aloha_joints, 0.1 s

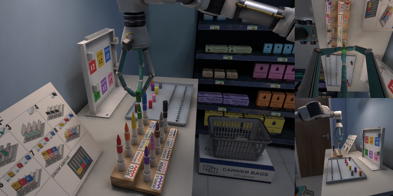R joints 113 18 -90 89 105 -95 100, 626 11 197, 0 0 -100, 88 -47 0, 12, tips 0 -12 199, 11 7 199, -9 6 199. Torso joints 257. Base. Camera 450 578 487, 22 -86 -46, -97 -24 -3
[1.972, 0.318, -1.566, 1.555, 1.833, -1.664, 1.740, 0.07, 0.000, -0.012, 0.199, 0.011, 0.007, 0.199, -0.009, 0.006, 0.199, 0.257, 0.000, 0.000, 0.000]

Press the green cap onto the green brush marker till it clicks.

[1.942, 0.328, -1.581, 1.583, 1.805, -1.636, 1.751, 0.00, 0.000, -0.005, 0.196, -0.002, -0.001, 0.193, 0.003, 0.001, 0.194, 0.257, 0.000, 0.000, 0.000]
